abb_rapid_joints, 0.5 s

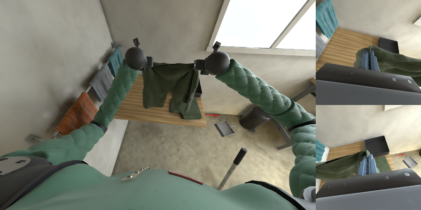R joints 52 47 -50 135 26 -92 62, 716 -183 1338, 82 2 -57, 2 -100 -1, 4. L joints 34 20 -27 134 8 -104 35, 719 135 1338, 82 -1 -57, -1 -100 1, 4. Torso joints 934. Base. Head 6 52. Camera 139 5 1685, 61 6 -79, 10 -100 0
T_ROB_R: MoveAbsJ [51.8,47.4,-49.6,135.1,25.8,-92.2,62.3], vmax, fine, tool0;
T_ROB_R: g_MoveTo 4.2;
T_ROB_L: MoveAbsJ [33.6,20.5,-27.0,133.8,7.8,-104.2,34.8], vmax, fine, tool0;
T_ROB_L: g_MoveTo 3.8;
Set_torso [933.5];
Set_base [0.0,0.0,0.0];
Set_head [5.6,51.7];

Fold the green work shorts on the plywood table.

T_ROB_R: MoveAbsJ [51.8,47.4,-49.7,135.1,25.4,-92.5,62.5], vmax, fine, tool0;
T_ROB_R: g_MoveTo 0.0;
T_ROB_L: MoveAbsJ [33.6,20.5,-27.2,133.8,7.4,-104.3,34.8], vmax, fine, tool0;
T_ROB_L: g_MoveTo 5.6;
Set_base [-0.1,0.1,0.0];
